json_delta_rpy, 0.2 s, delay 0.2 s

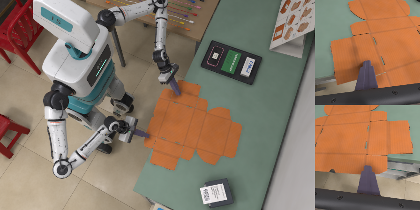R 433 -144 877, 52 25 -81, 8 -97 -25, 0. L 490 157 880, 53 -24 -81, -7 -97 24, 0. Base. Camera 738 -504 2422, -19 33 -93, 91 42 -4

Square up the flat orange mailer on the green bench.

{"right": {"position": {"x": 11.3, "y": -0.3, "z": 9.7}}, "left": {"position": {"x": 0.8, "y": -0.1, "z": 9.0}}}
